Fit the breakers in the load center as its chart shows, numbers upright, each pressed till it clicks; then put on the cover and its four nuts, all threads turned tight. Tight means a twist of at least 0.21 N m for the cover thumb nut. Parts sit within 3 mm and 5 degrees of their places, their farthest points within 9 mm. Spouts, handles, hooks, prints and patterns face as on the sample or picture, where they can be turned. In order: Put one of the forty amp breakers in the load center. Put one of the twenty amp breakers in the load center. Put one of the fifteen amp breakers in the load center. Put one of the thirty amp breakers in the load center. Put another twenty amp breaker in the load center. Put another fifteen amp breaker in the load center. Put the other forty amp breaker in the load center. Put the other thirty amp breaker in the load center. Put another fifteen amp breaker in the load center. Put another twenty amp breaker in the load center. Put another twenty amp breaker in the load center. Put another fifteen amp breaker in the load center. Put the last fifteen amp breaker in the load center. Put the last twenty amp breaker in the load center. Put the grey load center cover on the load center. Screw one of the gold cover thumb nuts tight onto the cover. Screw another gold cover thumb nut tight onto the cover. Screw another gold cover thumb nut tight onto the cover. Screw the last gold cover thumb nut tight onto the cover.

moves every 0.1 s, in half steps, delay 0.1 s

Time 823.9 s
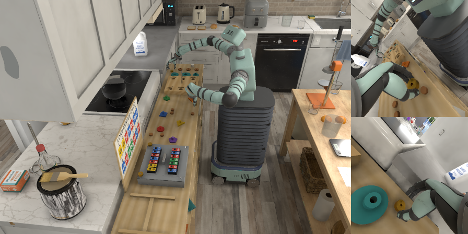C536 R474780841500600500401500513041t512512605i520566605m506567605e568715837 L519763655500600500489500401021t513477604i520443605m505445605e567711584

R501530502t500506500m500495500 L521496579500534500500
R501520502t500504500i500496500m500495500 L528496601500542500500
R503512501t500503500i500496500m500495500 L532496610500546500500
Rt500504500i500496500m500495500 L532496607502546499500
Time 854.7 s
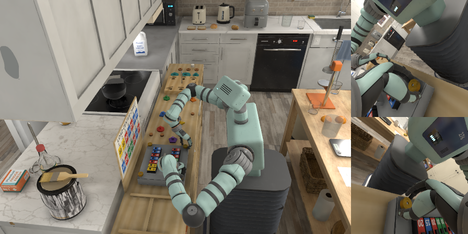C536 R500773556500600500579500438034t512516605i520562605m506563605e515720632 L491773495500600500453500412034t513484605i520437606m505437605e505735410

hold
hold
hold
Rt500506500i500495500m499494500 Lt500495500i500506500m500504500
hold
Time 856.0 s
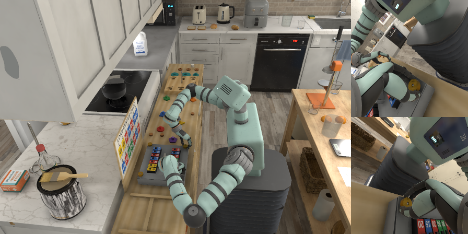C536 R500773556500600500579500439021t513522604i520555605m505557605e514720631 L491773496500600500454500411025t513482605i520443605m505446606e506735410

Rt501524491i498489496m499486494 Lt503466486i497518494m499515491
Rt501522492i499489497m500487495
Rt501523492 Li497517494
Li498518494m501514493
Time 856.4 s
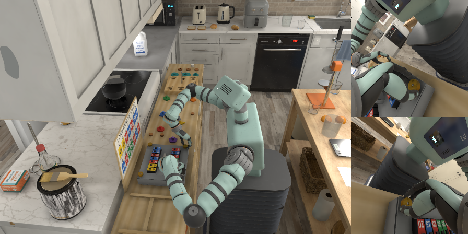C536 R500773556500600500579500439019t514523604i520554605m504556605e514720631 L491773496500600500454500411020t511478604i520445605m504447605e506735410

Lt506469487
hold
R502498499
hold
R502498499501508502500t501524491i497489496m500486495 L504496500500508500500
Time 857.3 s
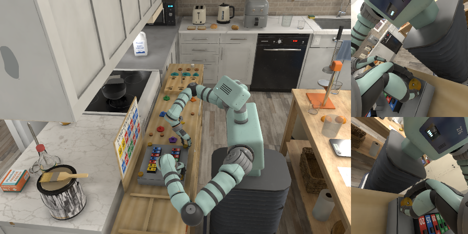C536 R500773556500600500571500430018t512524604i520553605m505557606e517720634 L491773496500600500443500418019t513478604i522446606m506448604e503736413

R500498496500566500500t507531486i497487495m499481492 L506496498500566500500
R500496496500560500500 L505498497500560500500t500468486i499518493m500510495
R500496496498550501500t512530487i497489496m500480491 L507496496498548501500
R497496495498534501500t515530487m498479491 L506496494498534501500t495468486m500507496
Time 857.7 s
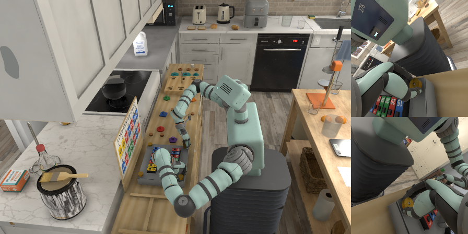C536 R501773557501600500529500404016t504525603i520550604m506558606e525717641 L491773497500600501410500456017t521478604i518446605m505452604e496735422

R495496496501518502500 Lt492468487m500506497
Rt518530487m496478490
Lt490469486i498519492m500505497
Rt519531486
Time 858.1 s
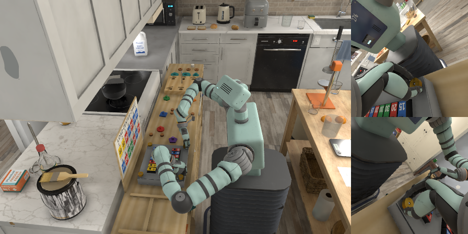C536 R501773556500600500515500401015t503526603i521549604m506559606e527716642 L491773497499600500405500468017t523478604i519445605m505453604e494734425

R492496495t510517495i498495498m500488496 Lt496484495i500510497m500502498
R491496496t498501500i500499500m502500500 L505496490t501500500i501500500m501500500
R491494496t497500499i500501500m501501500 L507496489t501501500i501499500m500499500
Rt498499500m500501500 L504496488t500501500i500499500m500498500
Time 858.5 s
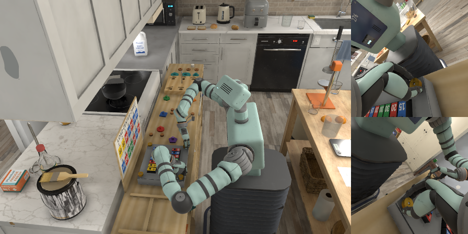C536 R501773556500600500515500401018t505525604i521550604m505560606e527716642 L491773497499600500405500468018t523479604i519444606m504452604e494734424

R492484495t499498499i499501499m500501499 L503484489t500501500i500498500m500498500
R495466496t500497499i499501499m500501499 L502466492t500502500i500497500m501497500
R499444503500504500500t503491500i499507499m500506499 L501446487500498500500t496507500i500492500m501489500
R503426517500510500500t506491501i499510500 L500428481500488500500t493506500m501486500
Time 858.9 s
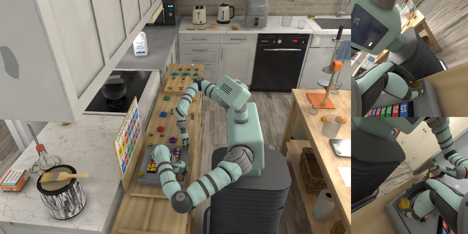C536 R499771556500600500514500401022t504523603i522555605m506562606e527714642 L492771496500600500405500469023t523481604i519443606m504448605e494731424

R508426540500520500500t507493501i499509501m500502499 L497426462500472500500t492504500i501495500m501489501
R513440565500530500500t506497501i499505501m500499500 L494440435500454500500t494501500
R515454580500538500500 L494454419500442500500t496500500
R514462583500542500500 L492462413501438497500e590466417
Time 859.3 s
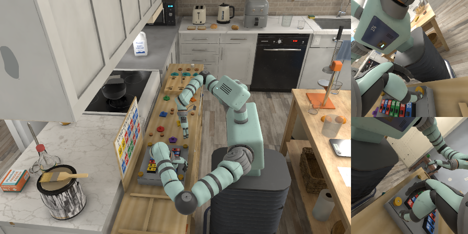C536 R500755565500600500499500400038t510514604i521563605m506566605e539704648 L490755487499600500414499449039t516487604i520435606m505436605e501720413

R512470575500538500500 L492470420499446498500t498499500e581488437
R507478560501528497500 L493478440497460499500e556508462
R505484537501518497500 L495486465500474500500e534516479
R502494518 L498494485e514512491
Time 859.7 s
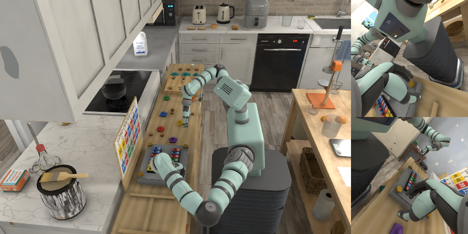C536 R503748581500600500472500404038t512514604i520564605m506565606e560697653 L489748470500600500441500419038t513486604i520435606m506435605e519716398

R500498504
hold
hold
hold
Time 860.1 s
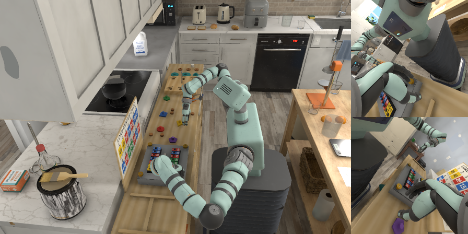C536 R502748583500600500468500405038t512514604i520564605m506565606e563697653 L488748468500600501445500417038t513486604i520435606m506435605e521718397

L503498501
R503496501
hold
hold
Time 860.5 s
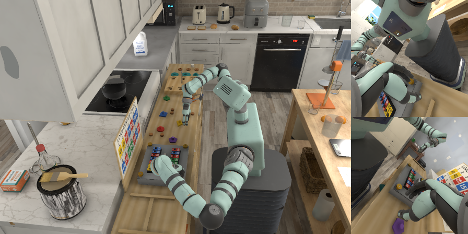C536 R503748583500600500468500405038t512514604i520564605m506565606e563697653 L488748468500600501445500417038t513486604i520435606m506435605e520718397

hold
hold
hold
hold
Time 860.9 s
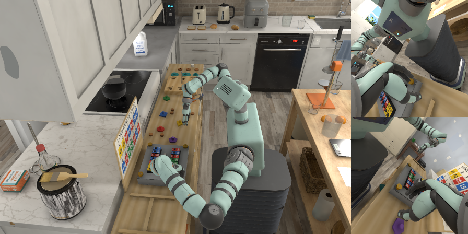C536 R503748583500600500468500405038t512514604i520564605m506565606e563697653 L488748468500600501445500417038t513486604i520435606m506435605e520718397

hold
hold
hold
hold
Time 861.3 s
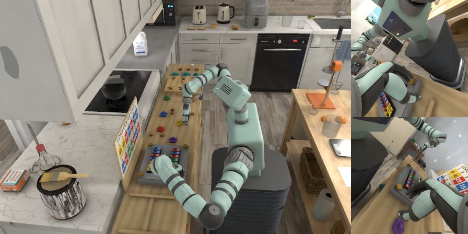C536 R503748583500600500468500405038t512514604i520564605m506565606e563697653 L488748468500600501445500417038t513486604i520435606m506435605e520718397

done
